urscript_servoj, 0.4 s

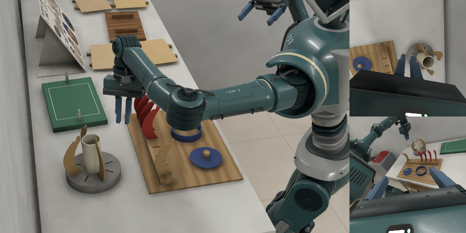R joints 19 35 22 129 -67 97 -14, 330 -193 347, 14 93 -34, 96 -21 -19, 110. L joints 96 61 -91 92 -97 108 143, 461 406 236, -11 27 -96, 92 39 1, 14. Torso joints 465. Base. Camera -306 1463 1161, 40 -71 -57, -86 -51 3
servoj([0.3323, 0.6039, 0.3769, 2.2544, -1.1642, 1.6888, -0.2519]) # right
rq_move(0) # right
servoj([1.6820, 1.0614, -1.5799, 1.6081, -1.6946, 1.8861, 2.4881]) # left
rq_move(223) # left
set_torso([0.465])
set_base([0.000, 0.000, 0.0000])

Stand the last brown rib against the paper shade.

servoj([1.6328, 1.2510, -1.5803, 2.1753, -1.8028, 1.7801, 2.1276]) # left
set_base([0.000, 0.000, -0.0001])
